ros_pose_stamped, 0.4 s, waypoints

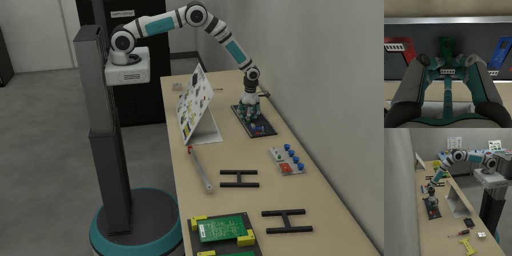R 663 -16 25, -4 1 -100, -76 -64 3, 36, tips 0 -25 147, 24 -8 146, 16 22 147, -15 21 147, -28 -9 146. Base. Camera 228 -1739 977, 7 87 -50, 99 -10 -5
pose: {position: {x: 0.6627, y: -0.0157, z: 0.0255}, orientation: {x: 0.907, y: -0.422, z: -0.020, w: 0.005}}
gripper: {position: 0.0360}
thumb: {thumb_x: 0.0000, thumb_y: -0.0251, thumb_z: 0.1467}
index: {index_x: 0.0238, index_y: -0.0076, index_z: 0.1461}
middle: {middle_x: 0.0157, middle_y: 0.0219, middle_z: 0.1466}
ring: {ring_x: -0.0153, ring_y: 0.0211, ring_z: 0.1468}
little: {little_x: -0.0281, little_y: -0.0089, little_z: 0.1464}
base: {forward: 0.0000, left: 0.0000, turn_left: 0.000}

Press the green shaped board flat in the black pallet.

pose: {position: {x: 0.6623, y: -0.0161, z: 0.0320}, orientation: {x: 0.907, y: -0.422, z: -0.021, w: 0.006}}
gripper: {position: 0.0351}
thumb: {thumb_x: 0.0000, thumb_y: -0.0260, thumb_z: 0.1467}
index: {index_x: 0.0256, index_y: -0.0082, index_z: 0.1462}
middle: {middle_x: 0.0151, middle_y: 0.0211, middle_z: 0.1465}
ring: {ring_x: -0.0163, ring_y: 0.0220, ring_z: 0.1463}
little: {little_x: -0.0254, little_y: -0.0085, little_z: 0.1464}
base: {forward: 0.0000, left: 0.0006, turn_left: 0.000}
